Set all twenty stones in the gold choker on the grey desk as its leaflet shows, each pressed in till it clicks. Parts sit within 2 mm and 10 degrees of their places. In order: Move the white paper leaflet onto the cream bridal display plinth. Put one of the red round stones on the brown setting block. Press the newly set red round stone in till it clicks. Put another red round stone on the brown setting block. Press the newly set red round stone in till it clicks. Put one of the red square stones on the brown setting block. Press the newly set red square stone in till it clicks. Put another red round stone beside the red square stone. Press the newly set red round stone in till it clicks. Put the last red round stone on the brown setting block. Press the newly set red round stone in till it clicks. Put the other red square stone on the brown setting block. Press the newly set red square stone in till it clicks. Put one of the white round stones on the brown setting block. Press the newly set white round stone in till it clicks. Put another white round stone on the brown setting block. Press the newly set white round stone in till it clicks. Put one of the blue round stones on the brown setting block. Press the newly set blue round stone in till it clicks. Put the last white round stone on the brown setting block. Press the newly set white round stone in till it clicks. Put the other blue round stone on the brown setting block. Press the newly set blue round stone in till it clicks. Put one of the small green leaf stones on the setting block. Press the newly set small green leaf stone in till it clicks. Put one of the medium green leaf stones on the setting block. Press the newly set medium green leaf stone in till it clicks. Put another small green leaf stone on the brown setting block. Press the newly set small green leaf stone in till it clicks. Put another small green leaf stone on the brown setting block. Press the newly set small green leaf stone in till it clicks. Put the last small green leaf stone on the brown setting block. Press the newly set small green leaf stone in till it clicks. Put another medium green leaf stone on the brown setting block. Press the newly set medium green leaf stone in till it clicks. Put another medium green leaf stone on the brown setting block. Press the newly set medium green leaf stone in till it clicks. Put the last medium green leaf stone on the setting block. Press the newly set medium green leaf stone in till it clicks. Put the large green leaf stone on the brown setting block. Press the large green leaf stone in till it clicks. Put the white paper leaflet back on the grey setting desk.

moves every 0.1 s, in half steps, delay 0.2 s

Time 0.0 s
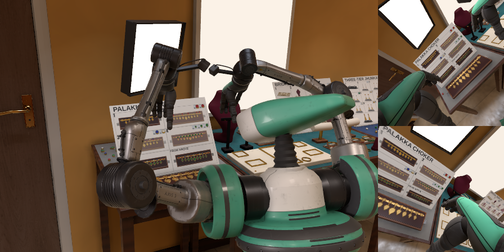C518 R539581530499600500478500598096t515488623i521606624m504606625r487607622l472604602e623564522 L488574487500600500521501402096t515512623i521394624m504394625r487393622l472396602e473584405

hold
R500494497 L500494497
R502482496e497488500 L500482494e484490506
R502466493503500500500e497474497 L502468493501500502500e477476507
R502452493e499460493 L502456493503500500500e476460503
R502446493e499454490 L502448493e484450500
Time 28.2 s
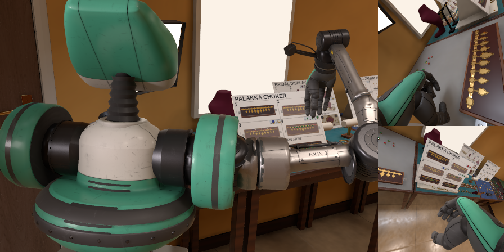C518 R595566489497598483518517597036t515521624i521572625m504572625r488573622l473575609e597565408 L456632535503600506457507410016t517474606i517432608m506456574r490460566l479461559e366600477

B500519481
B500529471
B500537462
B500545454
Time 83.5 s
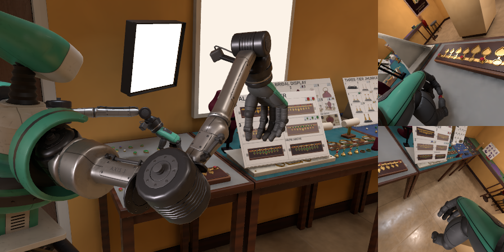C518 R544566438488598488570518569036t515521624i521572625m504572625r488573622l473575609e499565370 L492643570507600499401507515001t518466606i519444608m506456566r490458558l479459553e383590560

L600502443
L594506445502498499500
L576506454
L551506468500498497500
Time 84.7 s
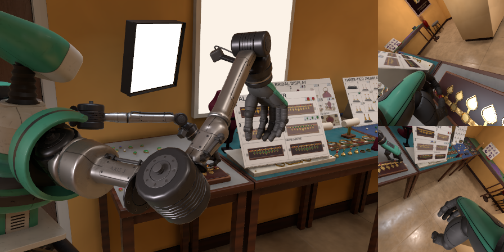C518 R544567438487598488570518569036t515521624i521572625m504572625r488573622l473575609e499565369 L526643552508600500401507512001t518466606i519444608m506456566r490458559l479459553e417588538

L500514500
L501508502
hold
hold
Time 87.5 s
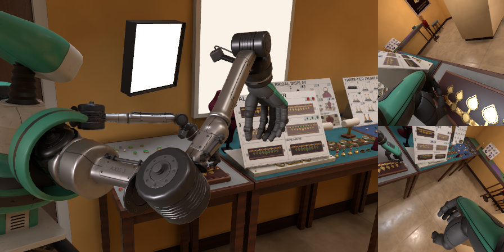C518 R544567438487598488570518569036t515521624i521572625m504572625r488573622l473575609e499565369 L526643552507600500401507512000t517463606i519447608m506456574r490460566l479461559e418588537

L498522501
L498526501t500497501
L498528501
L498528501
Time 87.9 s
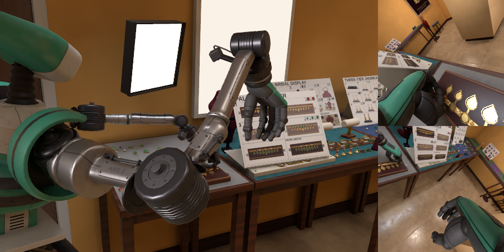C518 R544566437488598488570517569036t515521624i521572625m504572625r488573622l473575609e499565369 L526644552508600500401508512000t517460605i519449607m506456574r490460566l479461559e419589536

L500526503
L500514503
L498502501
L500500503t501497501
Lt501498499i501503499r500500499
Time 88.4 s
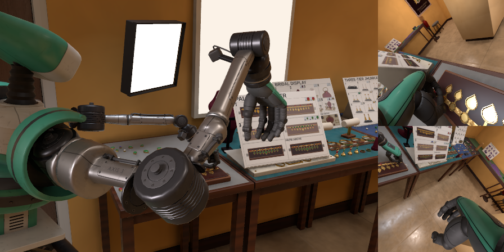C518 R544566437488598488570517569036t515521624i521572625m504572625r488573622l473575609e499565369 L526644552508600500401508512000t517460605i519448607m506456574r490460566l479461559e419589536

Lt502490494i502510494m500500498r500500497l500499498
Lt502484489i503516488m500500497l500500497
L499502498t503483488i503517487l501500498
L500494500t502489493i502510492m500500499
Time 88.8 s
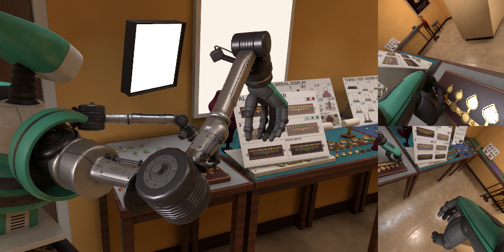C518 R544566438487598488570518569036t515521624i521572625m504572625r488573622l473575609e499565369 L526644552507600500401507512000t517459606i520448608m506456574r490460565l479461559e418589537

L497486500t501502498i500496498m500500502r500500502l500500502
L487480505500502500500t500511500i498487500e481490528
L467484510500506500500i498486500r500500502e463494547
L437490524500512500500t500511502m500500502l500500501
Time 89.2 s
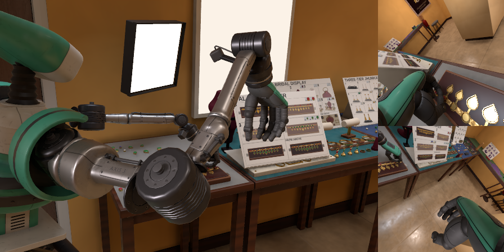C518 R544567438487598488570518569036t515521624i521572625m504572625r488573622l473575609e499565369 L526643552507600500401507512000t517459605i520448607m507456572r490460564l479461557e418588537

L411496532500518500500t500505501i499496500
L390498541498522501500
L380500541498524501500
L376502543498524501500e389510553
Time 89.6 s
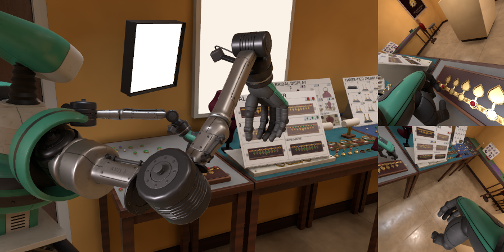C518 R544567438487598488570518569036t515521624i521572625m504572625r488573622l473575609e499565370 L515641556507600501402507520011t518471606i518434607m507456574r490460566l479461559e405589549

L375508542498526501500e392506541
L375514542498526501500e398508529
L376516543498526501500e402508521
L376518543498524501500e407506514
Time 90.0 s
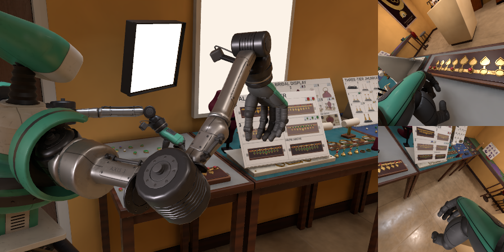C518 R544566438487598488570518569036t515521624i521572625m504572625r488573622l473575609e499565369 L490642563507600499407507536012t518472606i517434607m507456575r490460566l479461559e382591560

L376520543498524501500e412502508
L376516543498526501500
L376512543498526501500
L378508542498524501500
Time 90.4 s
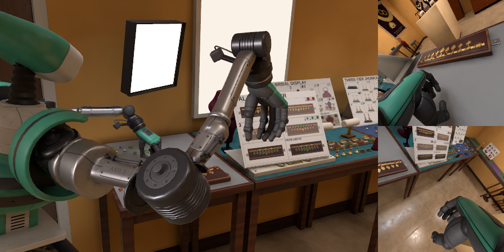C518 R544566438487598488570518569036t515521624i521572625m504572625r488573622l473575609e499565369 L461646572507600498415507553012t518472606i517434607m507456575r490460566l479461559e357592562

L379506543498524501500
L385508541498524501500
L397510537498522501500
L423510527498516501500
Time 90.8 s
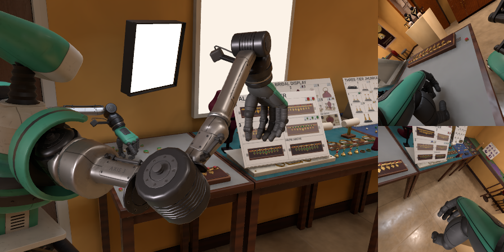C518 R544567438487598488570518569036t515521624i521572625m504572625r488573622l473575609e499565369 L436648579506600497426507567012t517472606i517434607m507456575r490460566l479461559e343590560

L451508518498510501500e483488498
L476504508
L491500505501502502500
hold
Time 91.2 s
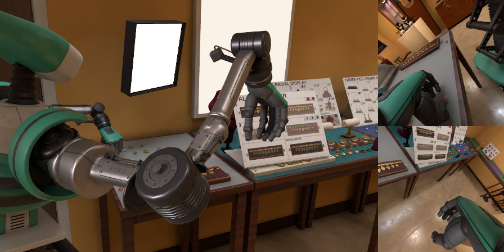C518 R544566438487598488570518569036t515521624i521572625m504572625r488573622l473575609e499565369 L421650584505600495433507574012t517472606i517434607m507456575r490460566l479461559e338588559

hold
L503508500
L501516502500498500500
L500518500
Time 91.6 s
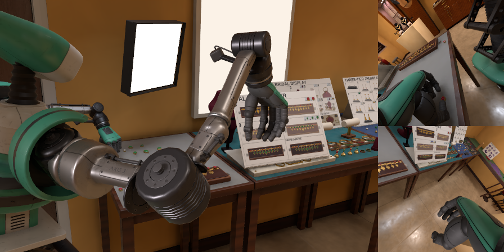C518 R544567438487598488570518569036t515521624i521572625m504572625r488573622l473575609e499565369 L421650584505600496433506574012t517472606i517434607m507456575r490460566l479461559e338588559

L500512500
L500508500
hold
hold
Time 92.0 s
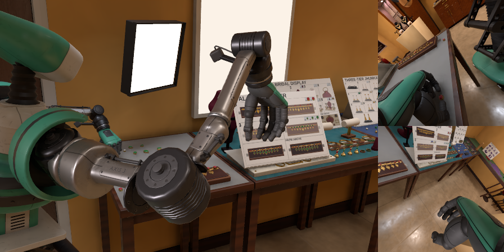C518 R544567438487598488570518569036t515521624i521572625m504572625r488573622l473575609e499565369 L421653584505600496432506573012t517472606i517434607m507456575r490460566l479461559e339589559

hold
Lt500495500i500504500
hold
Li500505500
Li501505500
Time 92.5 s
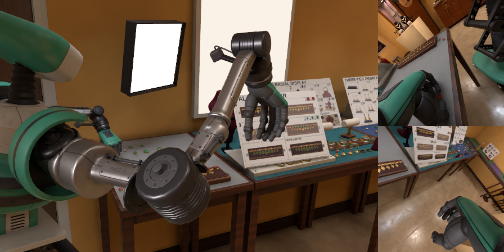C518 R544567438487598488570518569036t515521624i521572625m504572625r488573622l473575609e499565369 L421653584505600496432506573007t517468606i518437607m507456575r490460566l479461559e339589559

Lt500499500i501505500
Lt500499500i501505500
Lt500498500i500505500
Lt500501500i499500500
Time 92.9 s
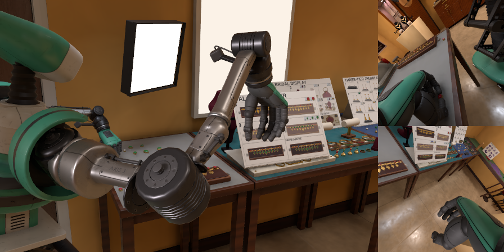C518 R544567438487598488570518569036t515521624i521572625m504572625r488573622l473575609e499565369 L421653584505600496432506573002t517466606i519442608m507456575r490460566l479461559e339589559

Lt500499498i500502498m500500498r500500499l500500499
Lt501497498i501503498m500500497r500500497l501500497
L500492500m500500497
L500478500t501496499m500500497r500500497l501499497
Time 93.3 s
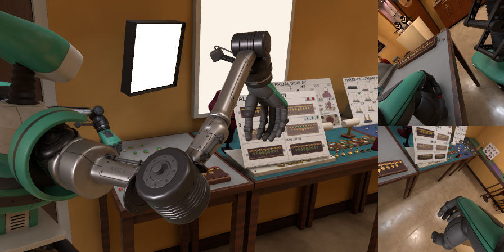C518 R544567438487598488570518569036t515521624i521572625m504572625r488573622l473575609e499565369 L421653584505600496432506573002t518466606i519443607m507456573r490460565l479461558e339589559

L505470494t500497499m500500497r500500497l500500498
L512472483t500498499i500502499m500500497l500499498
L527480466m500500497r500499498
L547490446
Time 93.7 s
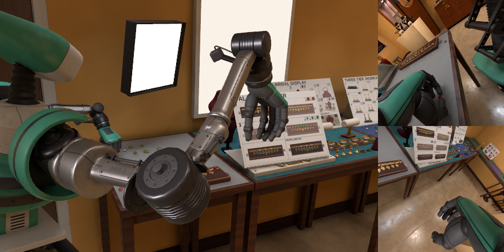C518 R544566438487598488570518569036t515521624i521572625m504572625r488573622l473575609e499565369 L422649583505600496432506573001t518466606i519443608m507456570r490460561l479461555e338588559

L562496426500498500500
L570496415
L574490409499496498500e531506507
L574482409
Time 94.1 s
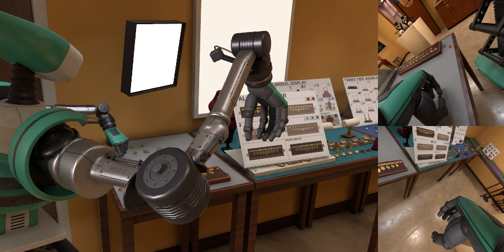C518 R544567438487598488570518569036t515521624i521572625m504572625r488573622l473575609e499565369 L432647572505600496432506573001t518466606i519443608m507456567r490459560l479460554e340589560

L572476411
L573476408500498500500m500500501
L574480409500496500500
L574490409r499500500e562510502
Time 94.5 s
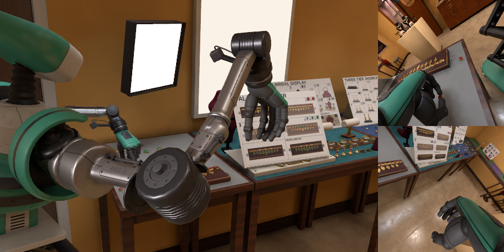C518 R544566438488598488570518569036t515521624i521572625m504572625r488573622l473575609e499565369 L448643553505600496431507572001t518466606i519443608m507456567r490459560l479460554e348591561

L572498413499496498500e567510498
L567504420i501503499m500500499e568510496
L554506433t500497499r500499499
L537506453i501504498m500500498r500499498l500499499
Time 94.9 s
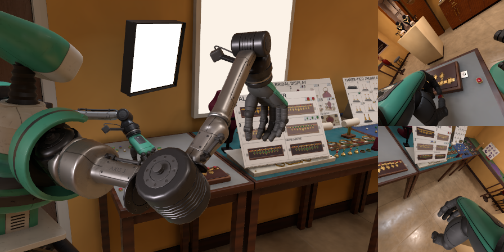C518 R544566438488598488570518569036t515521624i521572625m504572625r488573622l473575609e499565369 L466642534505600495429507570001t518466606i519443608m507456568r490459560l479460554e364594562

L520504477t500496498m500499497l500499498
L507500492t500498499i500503498
Li500502499m499500500l501500500
Lm500501502r500500501l500501501
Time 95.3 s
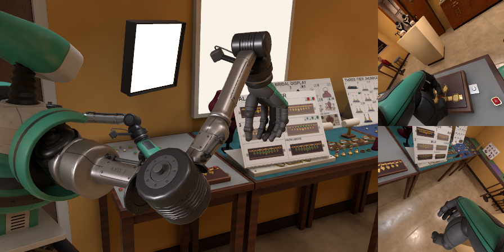C518 R544567438487598488570518569036t515521624i521572625m504572625r488573622l473575609e499565369 L471643527505600495429507570001t518466606i519443608m507456565r490458558l478459553e370595561

L500500500l500501502
L500504500m500500502r500500502
L500510500
L498514501
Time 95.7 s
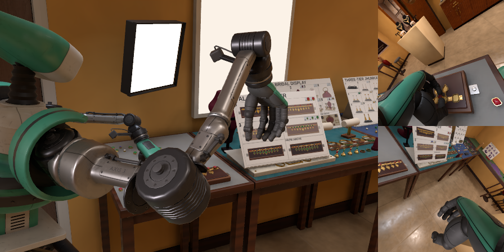C518 R544567438487598488570518569036t515521624i521572625m504572625r488573622l473575609e499565369 L471643527506600495429507570001t518466606i519443608m507456567r490458560l478460554e370595561

L498514501
L500508500502498499500
L500504500
hold
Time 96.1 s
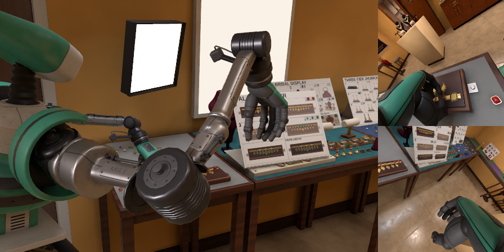C518 R544567438487598488570518569036t515521624i521572625m504572625r488573622l473575609e499565369 L471645527506600496428507569001t518466606i519443608m506456568r490458560l478460555e370596561

hold
hold
L500498500t500499500i500501499
L500498500500498500500t499500500i500501500
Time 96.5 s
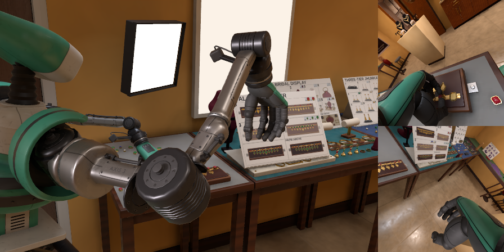C518 R544567438487598488570518569036t515521624i521572625m504572625r488573622l473575609e499565369 L471646527506600496428507569001t518466606i519443608m506456568r490458560l478460555e370596561

Lt500501500i500499500
L500496500t500502500i500498500
L500492500t500503501i500497500
L500486500500498500500t500503500i500497500
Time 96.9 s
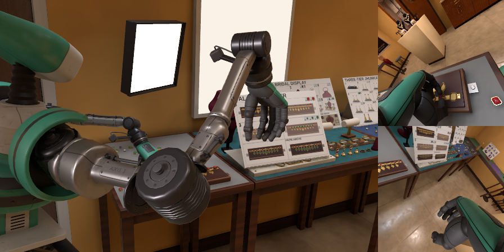C518 R544567438487598488570518569036t515521624i521572625m504572625r488573622l473575609e499565369 L471645527506600496428507569003t518467606i519442608m506456568r490458560l478460555e370596561

L499486498t500501500i499496500m500500502r500500502l500500502
L499488498m500501504l501501503
L500494500m500501505l501501504
Lm500500504r500500502
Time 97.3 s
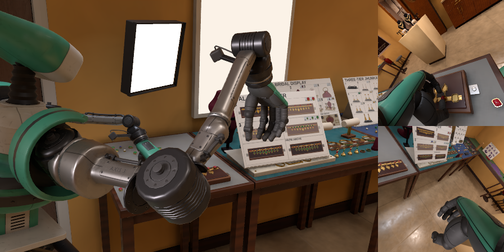C518 R544567438487598488570518569036t515521624i521572625m504572625r488573622l473575609e499565369 L471643527506600496427507568007t518469607i518438608m506456569r490459561l478460556e369595561

Lr500500502
Lr500500502l500500501
Lt500497500i500503500m500500501r500501502
L500500500500502500500t500495500i501505500r500501502
Li501505500
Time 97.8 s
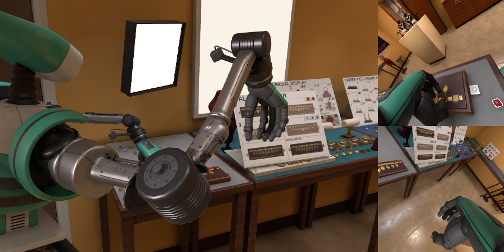C518 R544567438487598488570518569036t515521624i521572625m504572625r488573622l473575609e499565369 L471643527506600496427507568007t518469607i518437608m506456573r490459564l479461559e369595561

L500500500498502501500i501505500
L500500500i500505500
L500502500t500499500i500505500
L501502502t500498500i500505500
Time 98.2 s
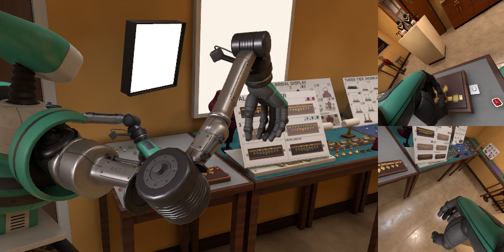C518 R544567438487598488570518569036t515521624i521572625m504572625r488573622l473575609e499565369 L471643527506600495428507569000t518464607i519443608m506457574r490460566l479461559e370595561

L500508500t500497500
L500514500t500497499
L500518500t500496499i500501499
L498522501t500496500
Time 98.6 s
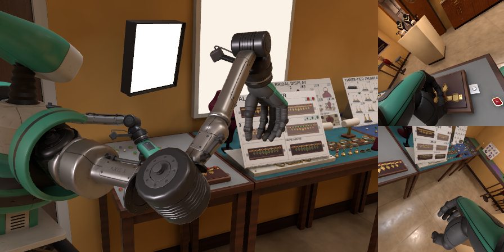C518 R544566438488598488570518569036t515521624i521572625m504572625r488573622l473575609e499565369 L472644527506600495428508569000t518461606i519448608m506457574r490460566l479461559e370596561

L498526501t500497501
L498528501
hold
L498526501
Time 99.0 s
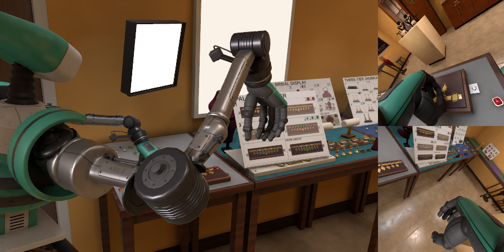C518 R544566438488598488570517569036t515521624i521572625m504572625r488573622l473575609e499565369 L472645528507600495428508569000t517460605i519448606m506457574r490460566l479461559e370597561

L498514501
L500502500
L500500500
Lt500501501i500500501
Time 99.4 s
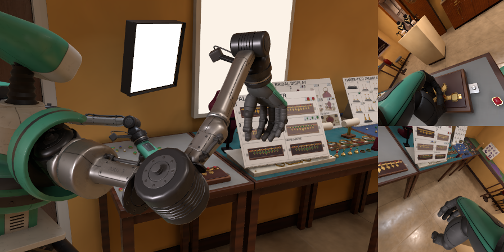C518 R544567438488598488570518569036t515521624i521572625m504572625r488573622l473575609e499565369 L471644528506600495428508569000t517459605i519448607m506457574r490460566l479461559e370597561

Lt501494496i501506496m500500499r500500499l500500499
Lt502487492i503513492m500500497r500500497l501500497
L500500500t502485490i503515490m500500498r500500498l501500498
L499492498t502491494i502507494
L497486500t500504499i499494499m500500501r500500501l500500501
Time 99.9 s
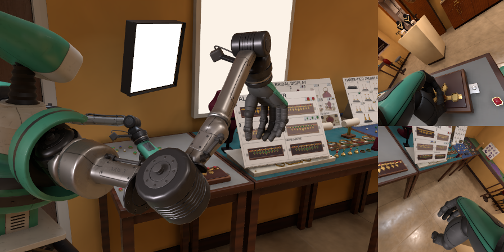C518 R544566438488598488570518569036t515521624i521572625m504572625r488573622l473575609e499565369 L472644528506600495428507569000t517459606i519449607m506456572r490460564l479461558e370596561

L488482497500502500500t500511500i498485501m500500502r500500502l500500502
L470484491500504500500t500513502i498485502r500500502e478486507
L442492481500508500500t500511503m500500502e455486507
L419500477500512500500t500505501e437490506
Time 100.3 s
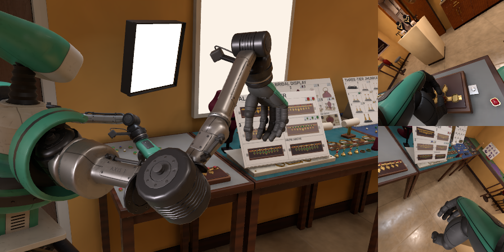C518 R544567438487598488570518569036t515521624i521572625m504572625r488573622l473575609e499565369 L469641527506600495429507570006t517468605i518437607m506457573r490460565l479461559e368595561

L408504473500514500500e426492502
L408506473500514500500e429490500
L430504479498510501500
L453504486500508503500
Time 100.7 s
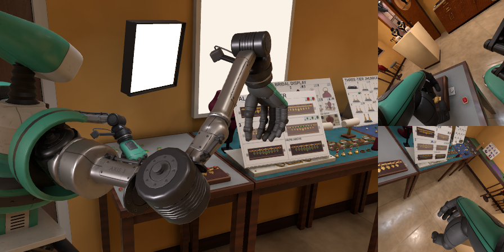C518 R544566438487598488570518569036t515521624i521572625m504572625r488573622l473575609e499565369 L454641522506600495434507575013t517472607i517433608m506457575r490460566l479461559e357593562

L479502493
hold
hold
hold
